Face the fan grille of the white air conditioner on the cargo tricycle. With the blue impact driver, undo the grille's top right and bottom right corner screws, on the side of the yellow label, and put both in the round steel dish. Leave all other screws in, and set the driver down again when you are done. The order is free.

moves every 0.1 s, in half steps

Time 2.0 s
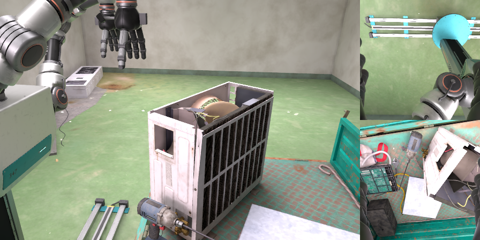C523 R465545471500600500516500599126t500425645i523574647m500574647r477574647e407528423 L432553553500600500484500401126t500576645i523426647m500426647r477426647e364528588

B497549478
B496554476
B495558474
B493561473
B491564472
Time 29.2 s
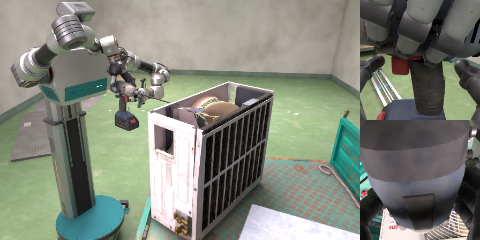C523 R435610594529594482564495577057t500462645i523532647m500536647r477534647e402533522 L434621597436491424424501564085t500552645i523402633m500449647r477402633e473620726

hold
Li500496496r500496496
R504490493
hold
L503502495
L505504492i500496496r500496496
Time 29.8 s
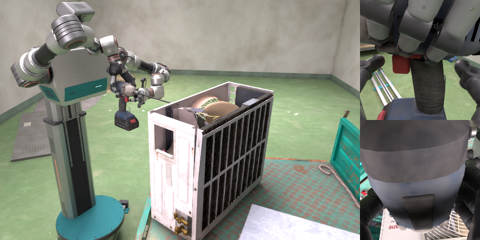C523 R435610594529594483564495577057t500462645i523532647m500536647r477534647e402533522 L434621597436491424423501564085t500552645i523402633m500449647r477402633e473620726

hold
hold
hold
Lt500495500i500495496m500505500r500495496
Lt500489495m500510495
Lt500488493m500512493
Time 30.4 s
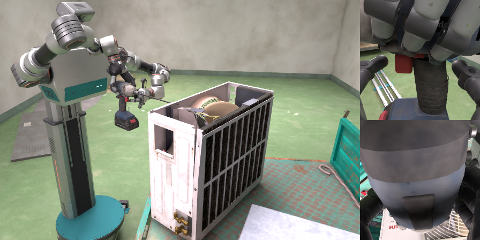C523 R435610594529594483564495577057t500462645i523532647m500536647r477534647e402533522 L435621596436491424423501564072t500546643i523400631m500456645r477400631e473620725

Lt500491492m500512487
Lt500494492m500505493
Lt500496493m500504493
Lt500497497m500500501
Lt500493502i500501500m500514497r500501500
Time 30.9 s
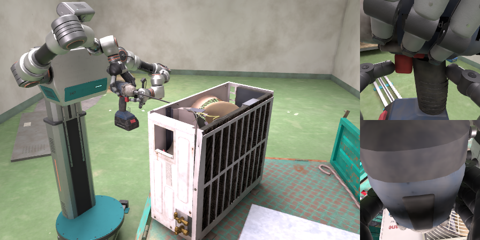C523 R435610594529594483564495577057t500462645i523532647m500536647r477534647e402533522 L435621596436491424423501564056t500538634i523398630m500464635r477398630e473620725

Lt500496505i500502502m500512499r500502502
Lt500499503i500502502m500508497r500502502
Lt500498501m500503498
Lt500497498m500503497
Lt500496498m500505497
hold
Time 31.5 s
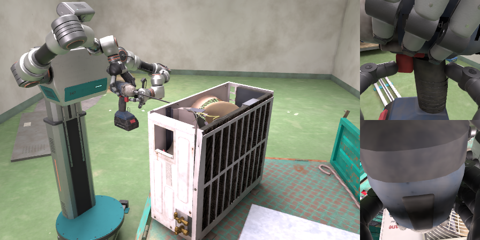C523 R434610594529594482564495577057t500462645i523532647m500536647r477534647e402533522 L435621596436491424423501564052t500538637i523401633m500468633r477401633e473620725

Lt500495498m500506497
Lt500495498i500501501m500507497r500501501
Lt500494497m500508496
Lt500493497i500502501m500509496r500502501
Li500502501m500509496r500502501
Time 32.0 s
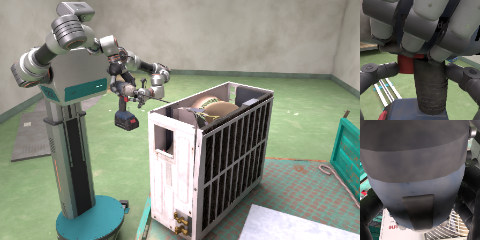C523 R435610594529594483564495577057t500462645i523532647m500536647r477534647e402533522 L434621596436491424423501564049t500537635i523403634m500470632r477403634e473620725

Lt500492497i500502501m500510496r500502501
Lt500491494i500505504m500511495r500505504
Lt500490494i500507505m500512495r500507505
Lm500510496
Lt500494497i500507504m500507498r500507504
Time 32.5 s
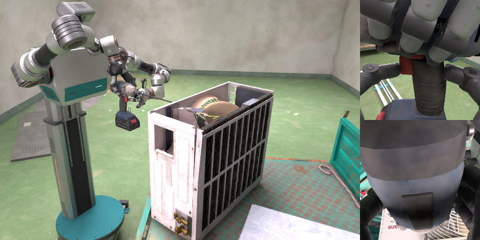C523 R435610593529594483564494577057t500462645i523532647m500536647r477534647e402533522 L435621596436491424423500564046t500535632i523410639m500471631r477410639e473620725

Lt500496498i500507504m500505499r500507504
Lt500496498m500504499
Lt500496498i500503501m500504498r500503501
Lt500497499i500498499r500498499
Lt500495499i500498499m500508497r500498499
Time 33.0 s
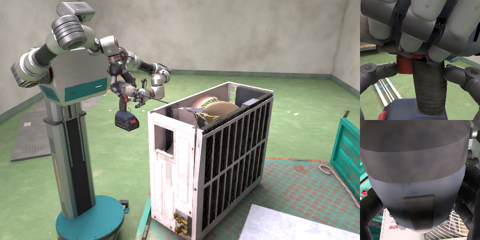C523 R435610593529594482564494576057t500462645i523532647m500536647r477534647e402533522 L435621596436491424423500564050t500536631i523415641m500468632r477415641e473620725

Li500500501r500500501
Li500504502m500509497r500504502
Lm500510496
hold
Li500504502r500504502
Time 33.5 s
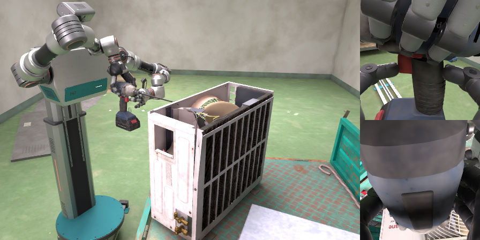C523 R435610593529594482564495577057t500462645i523532647m500536647r477534647e402533522 L435621596436491424423501564047t500535631i523418643m500470631r477418643e473620725

Lt500497499m500508497
Lt500498499i500501500m500506498r500501500
Li500496498m500505498r500496498
Lt500498499i500492496m500504498r500492496
Li500490495r500490495
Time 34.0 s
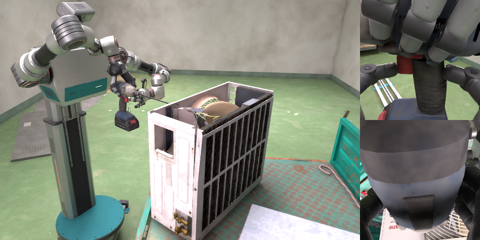C523 R435610593529594482564495577057t500462645i523532647m500536647r477534647e402533522 L435621596436491424423500564050t500536631i523415642m500468631r477415642e473620725

Lt500498499i500491494m500504499r500491494
R502488501500500500500 Li500493495m500505498r500493495
hold
Lm500506498
Li500499500r500499500
hold
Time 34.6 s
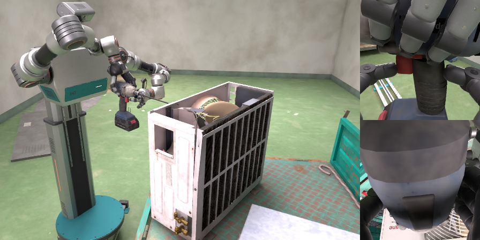C523 R435610593528594482564495576057t500462645i523532647m500536647r477534647e402533522 L435621596436491424423500564050t500536631i523407636m500468631r477407636e473620725

Li500501501r500501501
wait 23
Lm500505499
Lt500499500m500501500
Lt500501501m500499501
Lm500499502
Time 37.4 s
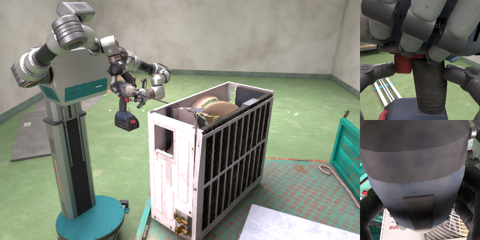C523 R435610593528594482564495576057t500462645i523532647m500536647r477534647e402533522 L435621596436491424423500564053t500536632i523408637m500465632r477408637e473620725

Lt500503503m500499503
Lt500504505m500498504
Lt500505507i500498498m500494510r500498498
Lt500510511i500494495m500488515r500494495
Lt500510509i500492494m500488513r500492494
Li500493494m500492507r500493494
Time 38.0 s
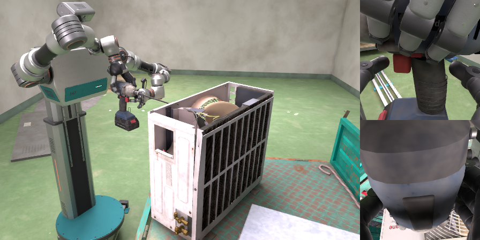C523 R435610593528594482564495576057t500462645i523532647m500536647r477534647e402533522 L435621596436491424423501564076t500547643i523403634m500453647r477403634e473620725

Lt500503502i500495496m500498500r500495496
Lm500501498
Li500498498r500498498
Li500499499r500499499
hold
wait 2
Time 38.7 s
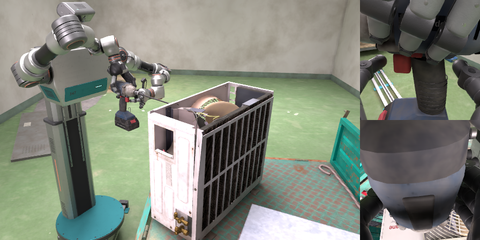C523 R435610593529594482565495576057t500462645i523532647m500536647r477534647e402533522 L435621596436491424423501564080t500550645i523398629m500452646r477398629e473620725

hold
hold
hold
L499500502
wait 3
R497492501 L497498501
R493492503
R491490506 L496500502
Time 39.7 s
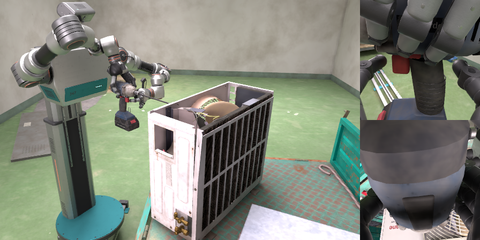C523 R435610593529594482564495576057t500462645i523532647m500536647r477534647e402533522 L435621596436491424423500564080t500550645i523398629m500452646r477398629e473620726

R490488508 L494500506e503490502
R490490508 L494500506e506486502
R491490506 L495500504e507486500
hold
hold
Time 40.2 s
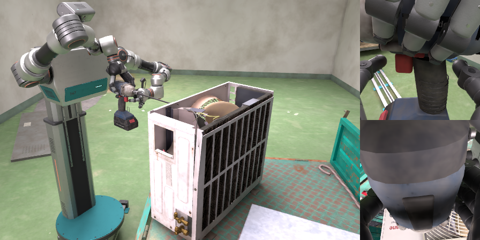C523 R433610595529594482564495576057t500462645i523532647m500536647r477534647e403532523 L434621597436491424423500564080t500550645i523398629m500452646r477398629e474617726

R499488502
R499486502
R499484502
R499484502
hold
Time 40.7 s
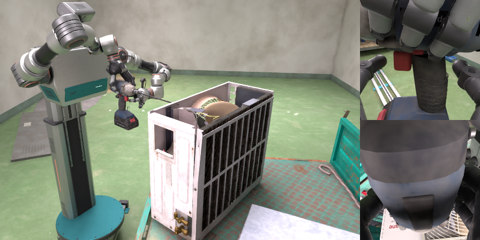C523 R434609595529594482564495577057t500462645i523532647m500536647r477534647e402532523 L434621597436491424423500564080t500550645i523398629m500452646r477398629e474617726

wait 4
R496490502
hold
hold
L500498500
R497490501 L500496500
R500490500 L500496500
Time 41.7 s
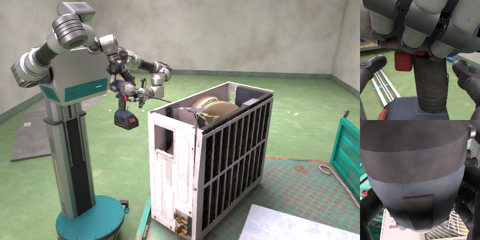C523 R434609594529594482564495577057t500462645i523532647m500536647r477534647e402532523 L434621597436491424423500564080t500550645i523398629m500452646r477398629e475617726

R501490498 L501498498
R502488497 L501498498502502501500
R502488497 L501496498
R502490497 L503496499
hold
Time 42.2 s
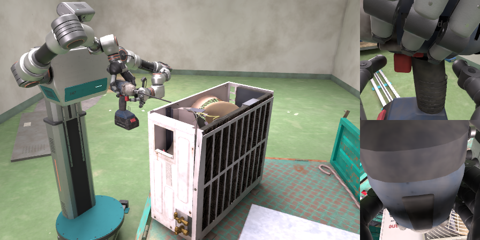C523 R435609594529594483564495577057t500462645i523532647m500536647r477534647e402532522 L435620597435491424424500565080t500550645i523398629m500452646r477398629e475617725

R505490496
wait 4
L502500497
hold
hold
hold
R501492498
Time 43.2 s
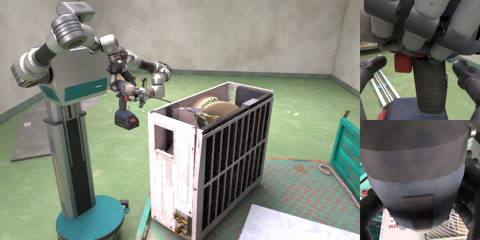C523 R435609594529594483564495577057t500462645i523532647m500536647r477534647e402532522 L435620597435491424424500565080t500550645i523398629m500452646r477398629e475617725

R499492502
R496490502
hold
R493490503
R492492505
